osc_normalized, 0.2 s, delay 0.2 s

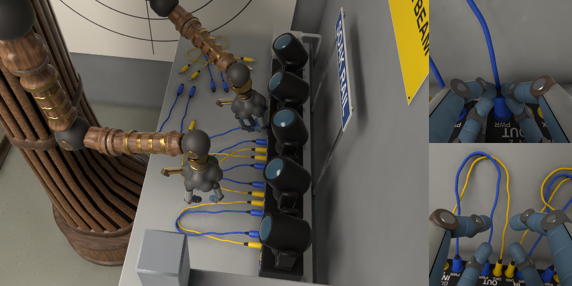R 544 -307 159, 9 2 -100, 57 82 6, 43, tips 0 -31 179, 32 0 179, 1 31 179, -31 0 179. L 697 58 72, 30 -1 -95, -66 72 -22, 11, tips 0 13 176, 14 -5 177, 7 -18 175, -14 9 172. Base. Camera 632 -954 1391, -5 57 -82, 99 12 2

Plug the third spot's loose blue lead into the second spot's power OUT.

[0.000, 0.000, 0.000, 0.000, 0.000, 0.000, 0.56, 0.000, 0.000, 0.000, 0.000, 0.000, 0.000, 0.000, 0.000, 0.000, 0.000, 0.000, 0.000, 0.033, -0.002, 0.015, 0.000, 0.000, 0.000, 1.00, 0.000, 0.000, 0.000, 0.000, 0.000, 0.000, 0.000, 0.000, 0.000, 0.000, 0.000, 0.000, -0.002, 0.000, 0.000]
